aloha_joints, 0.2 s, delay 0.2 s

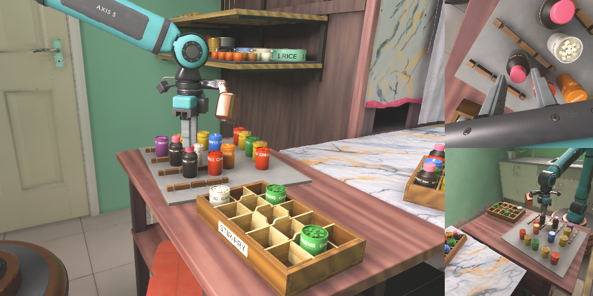R joints 14 2 112 0 66 29, 630 -143 108, 0 0 -100, 68 74 0, 37. Camera 332 -891 347, 44 84 -31, 89 -46 2
[0.245, 0.032, 1.952, 0.000, 1.158, 0.499, 0.33]

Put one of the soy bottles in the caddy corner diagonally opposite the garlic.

[0.249, 0.038, 1.974, 0.008, 1.126, 0.485, 0.33]
